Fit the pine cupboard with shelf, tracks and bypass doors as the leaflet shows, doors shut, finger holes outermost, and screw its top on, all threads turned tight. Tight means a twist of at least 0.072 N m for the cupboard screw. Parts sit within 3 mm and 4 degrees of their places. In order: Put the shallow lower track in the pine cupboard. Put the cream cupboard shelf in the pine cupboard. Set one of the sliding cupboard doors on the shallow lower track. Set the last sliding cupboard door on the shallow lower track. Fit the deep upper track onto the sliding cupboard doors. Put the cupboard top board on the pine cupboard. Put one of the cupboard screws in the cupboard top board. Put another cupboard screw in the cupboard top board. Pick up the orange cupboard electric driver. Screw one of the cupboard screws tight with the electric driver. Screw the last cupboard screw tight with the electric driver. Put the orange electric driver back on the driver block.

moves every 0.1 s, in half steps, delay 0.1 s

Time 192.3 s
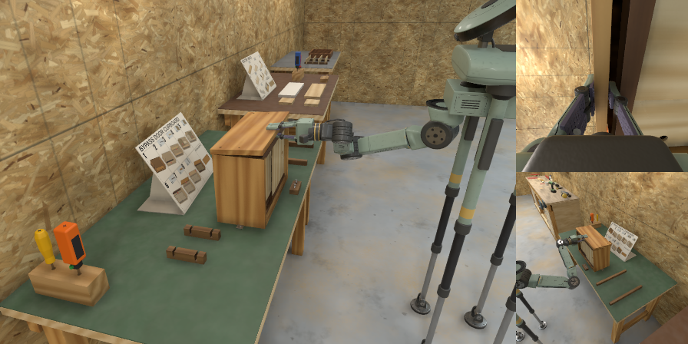C526 R510610553404505528505600499018e598652608

R500490500
R501492499
R511496497
R520496494
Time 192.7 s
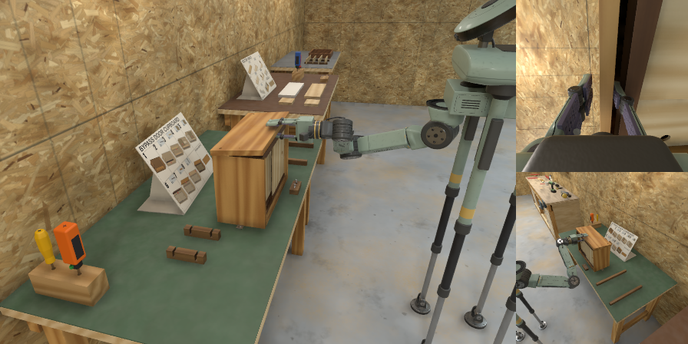C526 R510608553404506528505600498033e597651608

R525496493
R528496491e500498503
R528496491
R522500494
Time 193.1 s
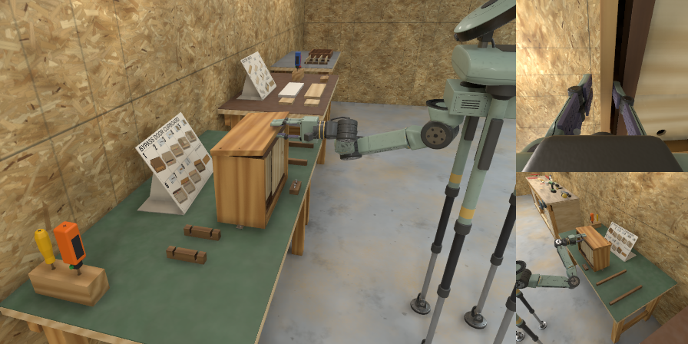C526 R515608552404505528505600499033e597652608

R515506495
R507510496
R501514499
R500514500
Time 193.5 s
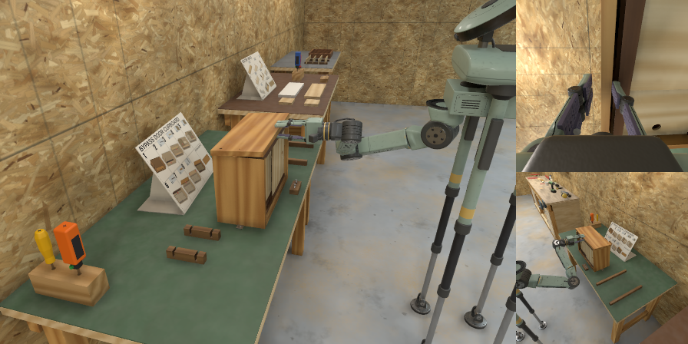C526 R518609551404505528505600499032e597653607

R500512500
R500510500
R500508500e503500506
hold
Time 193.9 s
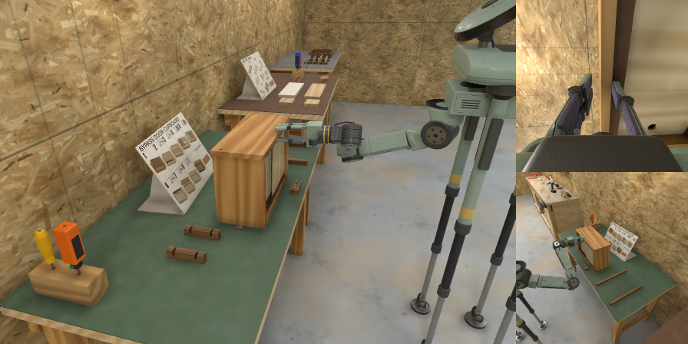C526 R518612551404505528505600499032e599655607

hold
hold
hold
R518500495e502518489
R537502493501500499488e508534480
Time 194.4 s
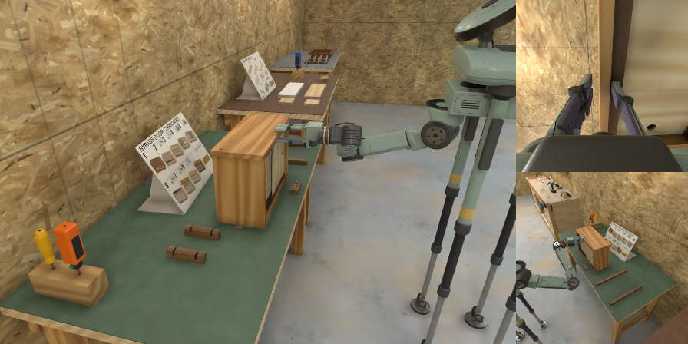C526 R518612551404505528505600499032e599655608

R554506501505494494500
R563512518512484487500
R560522547525472477500e571514577
R555530573533462468500e606506604
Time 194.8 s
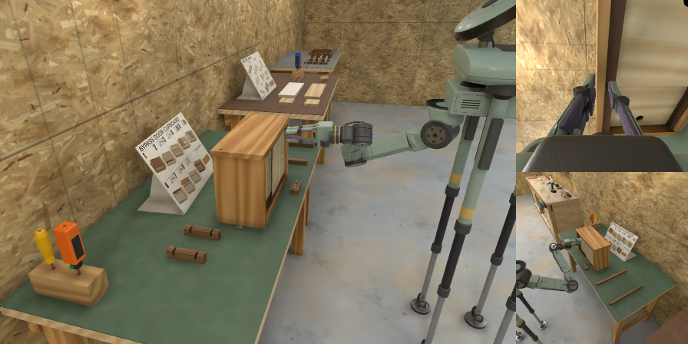C526 R529614552403508523510599504020e604661609

R563536591538454462500e637498614
R568538597541450459500e649484604
R570540598542450457500e648470591
R570538595541450456500
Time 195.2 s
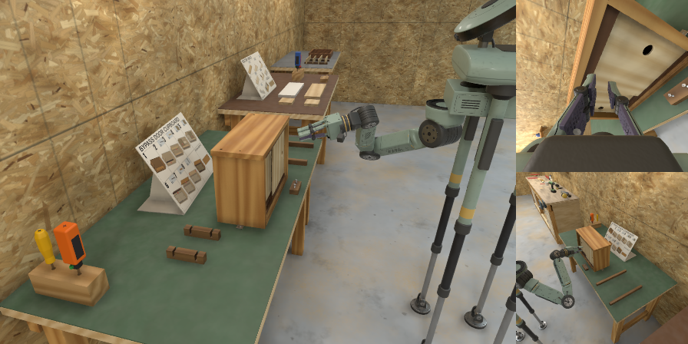C526 R542621570405531498528589537020e631661632

R571538599541448456500
R571536599540448458500
R573538601541448456500
R573538601542448455500
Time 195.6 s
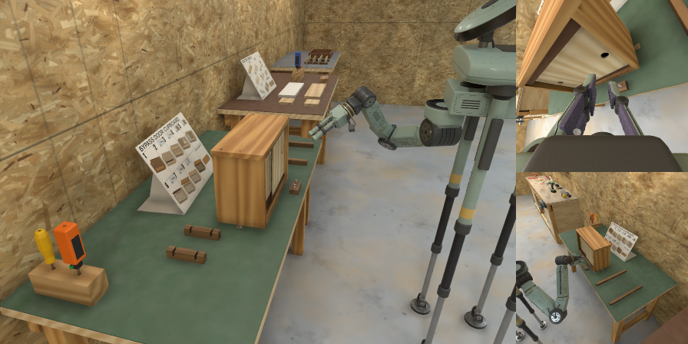C526 R557629590424561480531562572020e656653643

R570536598542450457500e540432524
R570536601542450457500e553404528
R567534598541454459500e563376526
R563530591538458462500e559372516
